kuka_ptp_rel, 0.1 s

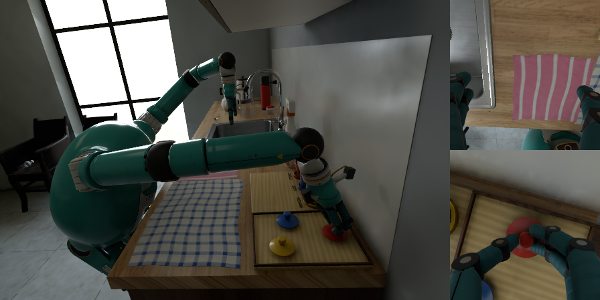R joints 125 57 -102 35 120 -72 74, 751 -351 47, 33 10 -94, 32 -95 1, 12, tips 0 -15 145, 12 13 146, -12 14 146. L joints 152 72 -96 92 -57 100 -39, 489 201 194, 0 0 -100, 0 -100 0, 126, tips 0 75 145, 12 -74 147, -12 -74 147. Torso joints 378. Base. Camera 563 -848 456, -11 92 -37, 99 7 -11

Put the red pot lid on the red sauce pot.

R: PTP_REL {A1 0.06, A2 -0.03, A3 0.03, A4 -0.15, A5 -0.01, A6 -0.14, A7 -0.07}
R: GRIP(0.0)
R: SET_thumb({thumb_x 0.0, thumb_y 0.5, thumb_z -1.3})
